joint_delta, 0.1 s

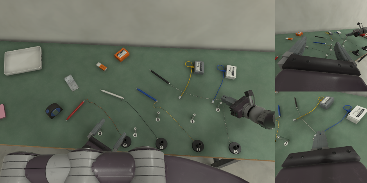R joints 4 51 66 43 -74 -47 -157, 536 -63 909, 46 67 -58, 82 -57 0, 2. L joints 110 80 -2 126 -120 -74 156, 192 367 1035, 97 -23 -7, -23 -97 -6, 94. Torso joints 862. Camera -10 176 1922, 40 15 -90, 33 -94 -2

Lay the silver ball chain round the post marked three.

R502571471457499500500504
